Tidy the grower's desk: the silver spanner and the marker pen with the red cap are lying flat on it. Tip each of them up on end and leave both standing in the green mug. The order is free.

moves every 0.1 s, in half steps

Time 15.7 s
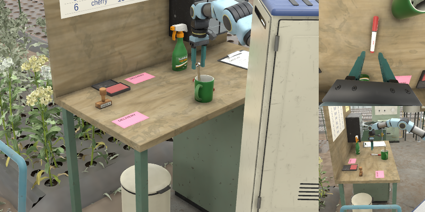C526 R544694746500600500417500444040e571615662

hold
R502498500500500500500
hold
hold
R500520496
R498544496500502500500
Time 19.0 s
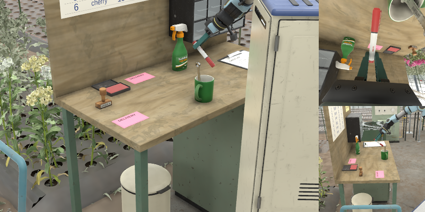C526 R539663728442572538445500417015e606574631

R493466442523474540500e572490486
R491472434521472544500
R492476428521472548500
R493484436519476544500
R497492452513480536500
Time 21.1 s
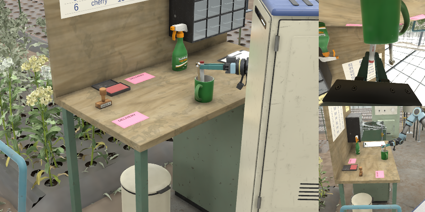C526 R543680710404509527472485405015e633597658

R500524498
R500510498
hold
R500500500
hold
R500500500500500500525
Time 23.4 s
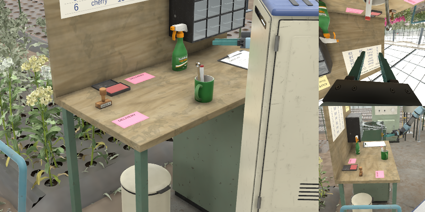C526 R555651707404509528471485405040e630577634

R500498500
hold
hold
R500498498
hold
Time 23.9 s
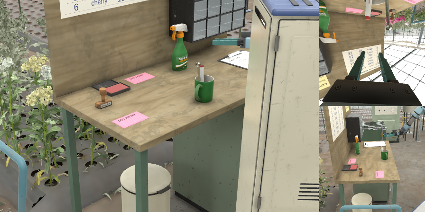C526 R555651707404508528471485405040e630577634

hold
hold
hold
hold
hold
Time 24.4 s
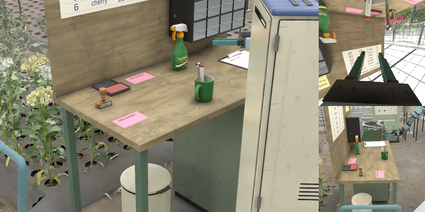C526 R555651707404508528471485405040e630577634

done
